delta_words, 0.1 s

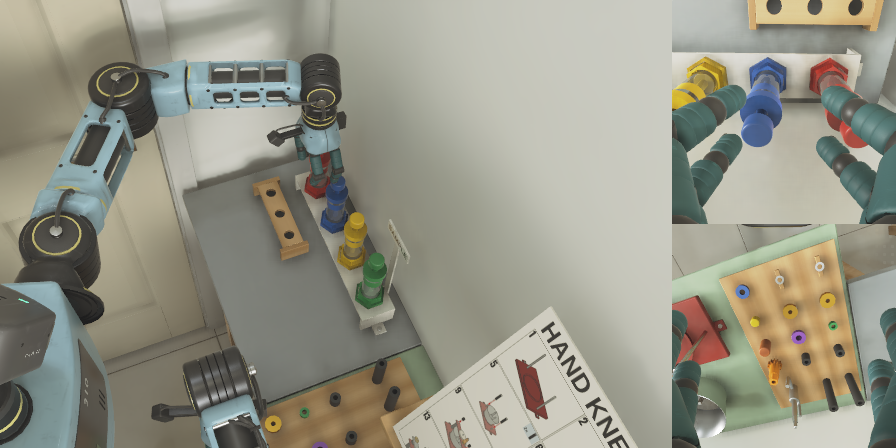R -96 1026 272, 0 100 0, -8 0 100, 112, tips 19 -66 131, 19 66 131, -19 66 131, -19 -66 131. L 20 1075 779, 1 100 0, -38 0 92, 44, tips 19 30 131, 19 -30 131, -19 -37 133, -19 30 131. Base. Camera 1308, 4 85 52, 100 -5 0

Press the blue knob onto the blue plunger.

R left 3 up 1 near 2 tipaway 0i500500500m500500500 L left 50 up 18 near 32 tipaway 0 open 1t500500500i500499500m500506498r500500500 B500500500
